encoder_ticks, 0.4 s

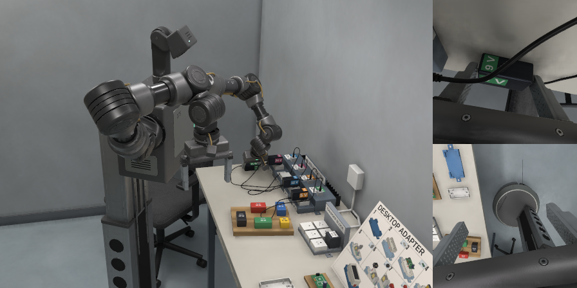R joints 160 53 -123 136 -81 45 -145, 331 -350 500, 0 0 -100, -77 -64 0, 110. L joints 56 70 -109 94 -72 -34 64, 218 650 28, -30 51 -81, -86 -51 0, 74. Torso joints 853. Base. Camera 716 -1465 1179, -28 86 -43, 95 31 1
3863,2648,653,3599,1123,2563,399,110,2685,2850,804,3120,1233,1656,2773,74,853,0,0,2048

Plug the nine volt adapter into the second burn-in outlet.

3863,2648,652,3598,1123,2563,398,110,2676,2844,803,3109,1247,1656,2766,73,853,0,0,2048
